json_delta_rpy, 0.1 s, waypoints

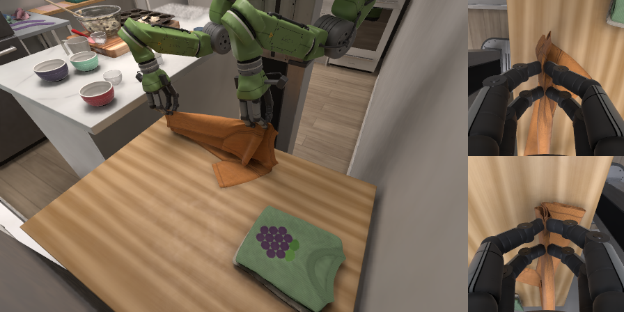R 317 -214 99, -2 22 -98, -100 -6 0, 0, tips 19 -8 144, 18 7 143, -18 8 144, -18 -8 144. L 295 144 176, -2 21 -98, 100 6 0, 0, tips 19 4 147, 18 -11 147, -18 -8 147, -18 7 147. Base. Camera 759 373 578, -57 -39 -72, -55 83 -2

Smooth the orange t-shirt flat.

{"right": {"position": {"x": 1.7, "y": 1.1, "z": -2.0}, "rotation": {"roll": -1.2, "pitch": 1.0, "yaw": -0.8}, "thumb": {"thumb_x": -0.1, "thumb_y": 21.2, "thumb_z": -12.4}, "index": {"index_x": 0.0, "index_y": -29.3, "index_z": -18.8}, "middle": {"middle_x": 0.0, "middle_y": -32.8, "middle_z": -21.2}, "ring": {"ring_x": 0.0, "ring_y": 32.0, "ring_z": -20.5}}, "left": {"position": {"x": 8.4, "y": 5.5, "z": -5.0}, "thumb": {"thumb_x": -0.1, "thumb_y": -30.8, "thumb_z": -20.7}, "index": {"index_x": 0.0, "index_y": 41.2, "index_z": -27.9}, "middle": {"middle_x": 0.0, "middle_y": 41.5, "middle_z": -30.6}, "ring": {"ring_x": 0.0, "ring_y": -39.7, "ring_z": -29.6}}, "base": {"forward": -0.5, "left": 0.0, "turn_left": 0.0}}
